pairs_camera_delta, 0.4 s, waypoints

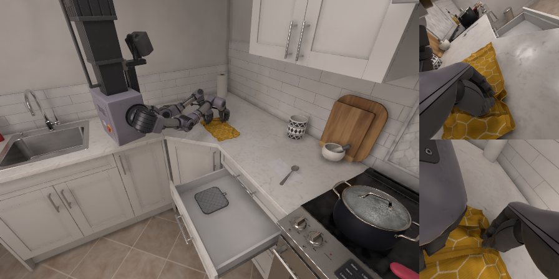R 104 -154 1614, 3 84 53, 37 -50 78, 0, tips 14 38 126, 21 51 126, 5 51 127, -11 47 122, -28 48 109. L -27 -137 1594, 3 85 53, -64 -40 66, 0, tips 15 -44 122, 21 -57 125, 5 -55 124, -11 -53 122, -29 -54 109. Base. Camera 1052, -3 -84 -53

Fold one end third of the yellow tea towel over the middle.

R: position x=+4 y=-7 z=-12 rotation rx=+0.2 ry=+0.1 rz=-0.2 grip=+1 thumb thumb_x=+3 thumb_y=+26 thumb_z=-10 index index_x=-1 index_y=-14 index_z=-5 middle middle_x=+0 middle_y=-8 middle_z=-4 ring ring_x=+0 ring_y=+0 ring_z=+0 little little_x=+0 little_y=+0 little_z=+0 | L: position x=+4 y=-6 z=-13 rotation rx=+0.0 ry=+0.0 rz=+0.0 thumb thumb_x=+2 thumb_y=-12 thumb_z=-5 index index_x=-1 index_y=+11 index_z=-4 middle middle_x=+0 middle_y=+4 middle_z=-1 ring ring_x=+0 ring_y=+0 ring_z=+0 little little_x=+0 little_y=+1 little_z=+0 | base forward=+0 left=+0 turn_left=+0.0
